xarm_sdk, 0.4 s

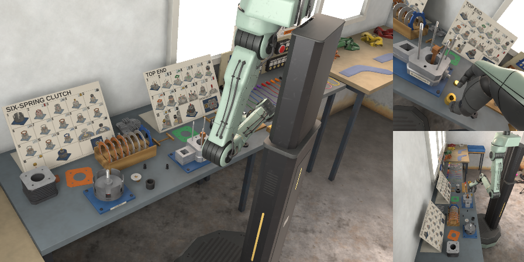R 196 -199 70, 4 10 -99, 94 -34 0, 28, tips 20 24 149, 20 89 150, 8 52 89, -13 48 80. Base. Camera -424 1201 1178, 41 -71 -58, -84 -54 8
arm.set_servo_cartesian([196.4, -198.9, 70.0, 179.8, -6.0, 70.1])
arm.set_gripper_position(203)
arm.move_thumb(19.6, 23.7, 148.8)
arm.move_index(19.8, 88.9, 150.1)
arm.move_middle(8.1, 51.9, 89.4)
arm.move_ring(-13.4, 48.5, 79.7)
base.move(0.0, 0.0, 0.0)

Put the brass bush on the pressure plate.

arm.set_servo_cartesian([196.4, -198.7, 48.0, 179.9, -6.0, 70.1])
arm.set_gripper_position(168)
arm.move_thumb(19.6, 28.8, 147.8)
arm.move_index(19.8, 83.8, 149.1)
arm.move_middle(8.1, 51.9, 88.4)
arm.move_ring(-13.4, 48.5, 78.7)
base.move(0.1, 0.0, 0.0)
